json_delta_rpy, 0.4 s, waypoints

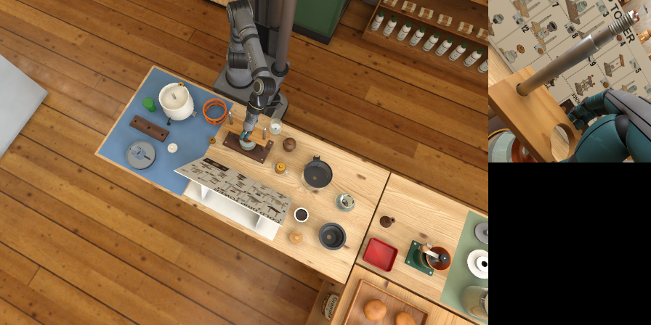R 381 212 163, -1 -15 -99, 100 1 -1, 53, tips 13 8 105, 18 73 105, 3 73 105. Base. Camera 794 443 1346, -23 -15 -96, -46 89 -3

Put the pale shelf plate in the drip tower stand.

{"arm": {"position": {"x": -0.6, "y": -0.4, "z": -15.2}, "grip": 0.46, "thumb": {"thumb_x": -0.1, "thumb_y": 5.5, "thumb_z": -0.5}, "index": {"index_x": 0.1, "index_y": -3.6, "index_z": 0.5}, "middle": {"middle_x": 0.5, "middle_y": -2.5, "middle_z": 0.0}}, "base": {"forward": 0.2, "left": -0.3, "turn_left": 0.0}}
